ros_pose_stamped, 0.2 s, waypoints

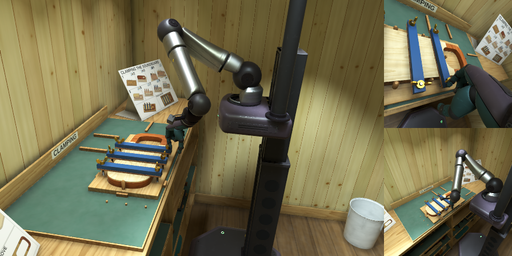R 312 179 106, -1 -1 -100, 77 -64 0, 27, tips 15 16 124, 14 73 125, 7 43 74, -10 41 66, -21 40 59. Base. Camera 117 1186 647, 12 -91 -41, -99 -15 5
pose: {position: {x: 0.3116, y: 0.1788, z: 0.1063}, orientation: {x: 0.905, y: 0.425, z: -0.006, w: 0.001}}
gripper: {position: 0.0270}
thumb: {thumb_x: 0.0152, thumb_y: 0.0163, thumb_z: 0.1243}
index: {index_x: 0.0139, index_y: 0.0733, index_z: 0.1249}
middle: {middle_x: 0.0066, middle_y: 0.0432, middle_z: 0.0738}
ring: {ring_x: -0.0096, ring_y: 0.0405, ring_z: 0.0663}
little: {little_x: -0.0211, little_y: 0.0396, little_z: 0.0593}
base: {forward: 0.0000, left: 0.0000, turn_left: 0.000}

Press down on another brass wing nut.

pose: {position: {x: 0.3175, y: 0.1804, z: 0.1065}, orientation: {x: 0.904, y: 0.428, z: -0.003, w: 0.001}}
gripper: {position: 0.0294}
thumb: {thumb_x: 0.0153, thumb_y: 0.0162, thumb_z: 0.1243}
index: {index_x: 0.0156, index_y: 0.0784, index_z: 0.1256}
middle: {middle_x: 0.0065, middle_y: 0.0438, middle_z: 0.0732}
ring: {ring_x: -0.0096, ring_y: 0.0402, ring_z: 0.0661}
little: {little_x: -0.0218, little_y: 0.0395, little_z: 0.0587}
